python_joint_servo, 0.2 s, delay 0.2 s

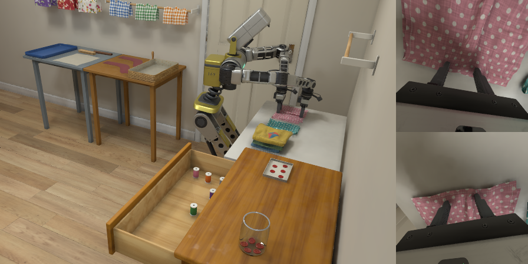R joints 90 -10 -112 45 -72 76 60, 516 58 777, -3 0 -100, -12 -99 1, 56. L joints 99 27 -116 114 -94 67 -101, 371 76 777, 4 0 -100, -13 -99 0, 56. Torso joints 310. Base. Camera 334 -2033 1644, -21 86 -46, 96 26 5
right.servo_j([1.575, -0.173, -1.960, 0.794, -1.261, 1.322, 1.044])
right.gripper.move(0.056)
left.servo_j([1.727, 0.465, -2.019, 1.988, -1.638, 1.165, -1.759])
left.gripper.move(0.056)
torso.move(0.310)
base.move(0.000, 0.000, 0.000)

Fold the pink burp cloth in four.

right.servo_j([1.614, -0.157, -1.937, 0.818, -1.245, 1.347, 1.049])
left.servo_j([1.767, 0.481, -1.986, 2.005, -1.589, 1.199, -1.773])
